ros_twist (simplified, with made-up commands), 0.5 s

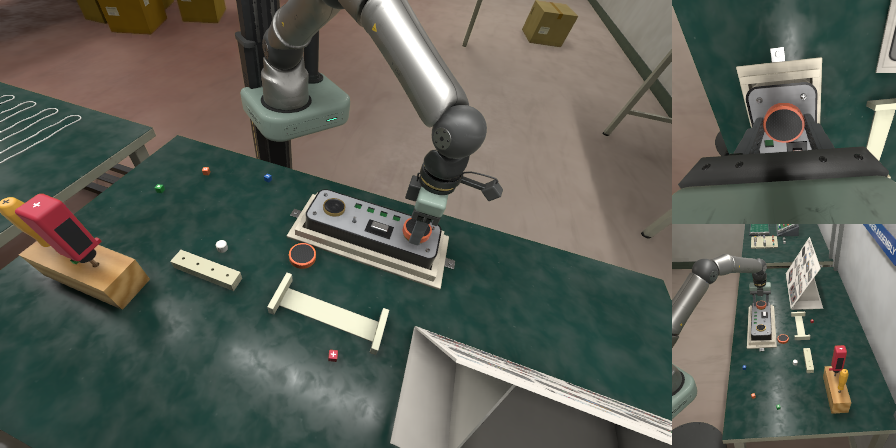R 689 -9 77, 0 0 -100, 61 -79 0, 56. Base. Camera 933 -393 550, -53 38 -76, 52 85 6

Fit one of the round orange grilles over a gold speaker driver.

twist: {linear: {x: 0.000, y: 0.001, z: -0.022}, angular: {x: 0.00, y: 0.00, z: 0.00}}
gripper: {position: 0.046}
cmd_vel: {linear: {x: 0.000, y: 0.000}, angular: {z: 0.000}}
